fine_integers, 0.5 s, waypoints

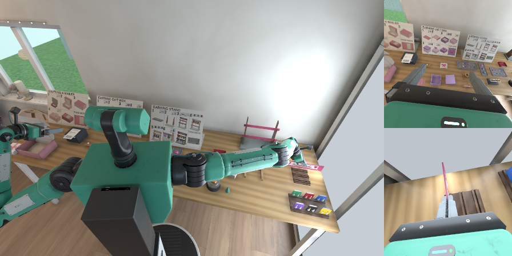R 371 -991 80, -18 -64 -74, -96 27 0, 3. L 337 452 488, 80 -29 -53, -34 -94 0, 110. Base. Camera -413 -236 1096, 76 -2 -65, -3 -100 -2
37134,-99071,7966,15070,-19917,5767,315,33706,45177,48818,25736,-4590,14236,11000,0,0,0

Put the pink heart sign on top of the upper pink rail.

39301,-97375,14776,15074,-19920,5784,0,33647,45174,48835,25726,-4585,14243,11000,-1,0,2
